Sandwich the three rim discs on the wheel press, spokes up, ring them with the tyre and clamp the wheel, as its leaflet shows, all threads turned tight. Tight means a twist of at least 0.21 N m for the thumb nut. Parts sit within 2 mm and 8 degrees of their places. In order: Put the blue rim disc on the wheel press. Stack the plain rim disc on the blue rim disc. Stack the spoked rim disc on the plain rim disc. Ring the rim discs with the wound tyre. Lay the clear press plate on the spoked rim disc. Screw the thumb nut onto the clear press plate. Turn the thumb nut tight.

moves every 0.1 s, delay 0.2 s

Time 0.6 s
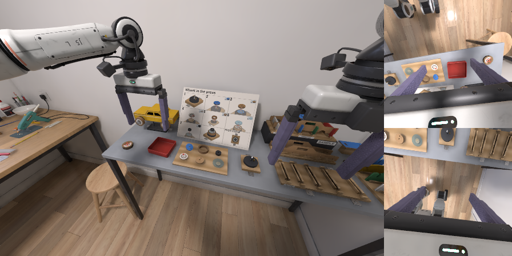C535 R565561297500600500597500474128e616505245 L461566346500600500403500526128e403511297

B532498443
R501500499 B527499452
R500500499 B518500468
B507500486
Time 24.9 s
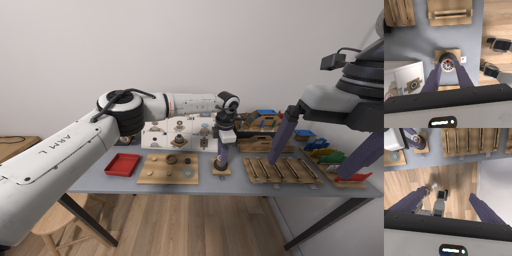C535 R565561297500600500597500474128e617505243 L534611347507600500507500400040e463535313

L499503500
L499502500
hold
hold
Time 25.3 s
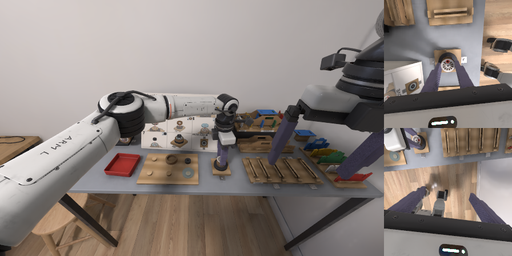C535 R565561297500600500597500474128e617505243 L534613347507600500507500400040e463536313

hold
L500503500500500501500
L500505500500500502500
L500507500500501505500
L500507500500500506500
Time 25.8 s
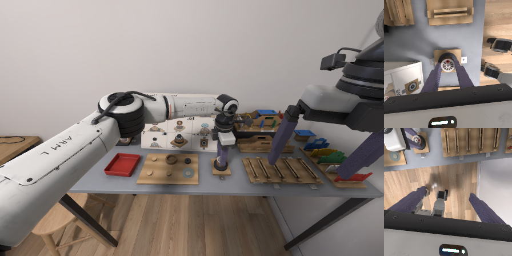C535 R565561297500600500597500474128e617505243 L534613347507600500507500400040e463536313

L500506500500500504500
L500504500
L500502500
hold
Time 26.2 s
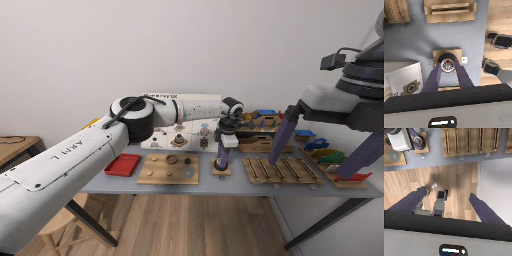C535 R565561297500600500597500474128e616505243 L534616347500600500507500400040e469538311

hold
L500502500500500500532
hold
hold
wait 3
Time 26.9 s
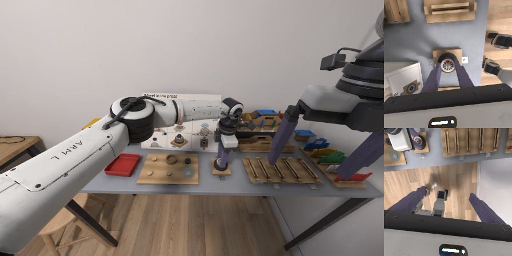C535 R565561297500600500597500474128e617505244 L534616347500600500507500400040e469538311

hold
hold
L500497500
L500492500
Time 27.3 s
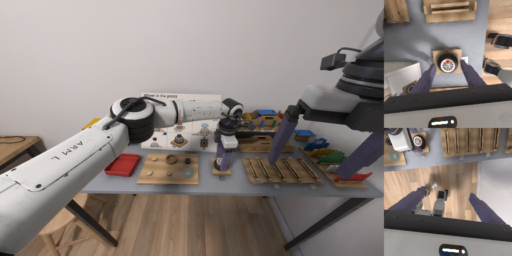C535 R565561297500600500597500474128e617505243 L534617347500600500507500400072e469538311

L498486501500498500500
L494479501500495500500
L483479503500487500500
L469486505500476500500e468483507
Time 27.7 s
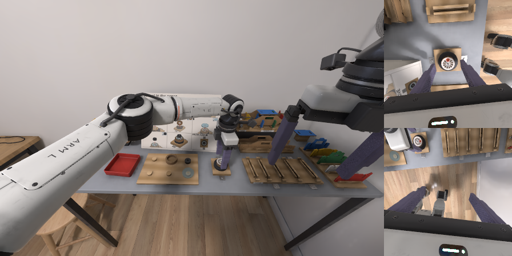C535 R565561297500600500597500474128e617505243 L533612347500600500509500400072e468536311

L457495507499467500500
L450499508499461500500
L448500508500459500500
L447500508500458500500
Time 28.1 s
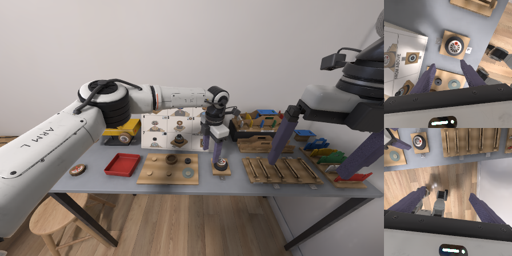C535 R565561297500600500597500474128e617505243 L518607350500600500547500412072e455530314

L447502508499458500500
L447507508499459501500
L450513508499461501500
L454519507500463500500e469502494
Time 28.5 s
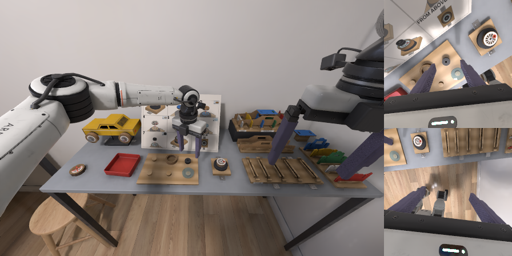C535 R565561297500600500597500474128e617505243 L495608353501600500590500457072e434527314

L463519505500471500500
L478513503500483500500
L490507502499492501500
hold
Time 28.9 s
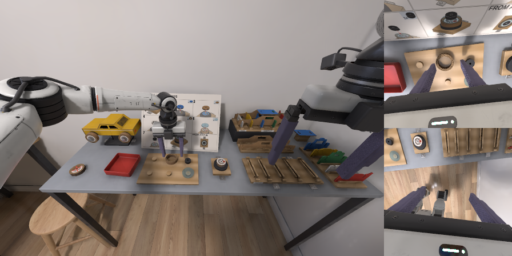C535 R565561297500600500597500474128e617505243 L477615356501600500600499505072e420528312

hold
hold
hold
L500508500
L500515499
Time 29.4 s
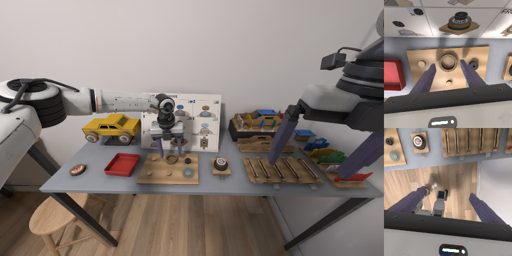C535 R565561297500600500597500474128e617505243 L476616356500600500600500509072e419529311

L500515499
L500509500501500500500
L500505500
hold
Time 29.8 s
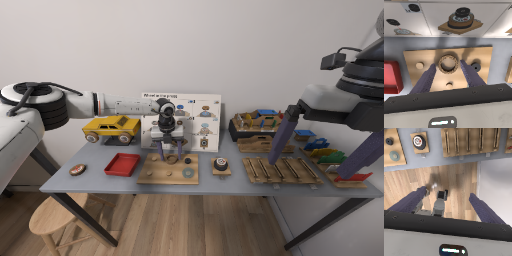C535 R565561297500600500597500474128e617505243 L476621356500600499600500508072e419531312

hold
hold
L500499500500500500476
hold
hold
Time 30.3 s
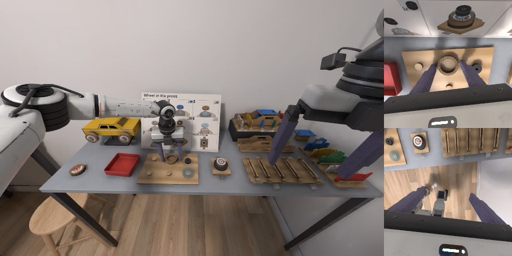C535 R565561297500600500597500474128e617505243 L476622356500600500600500509072e419531312

hold
hold
hold
L500497500
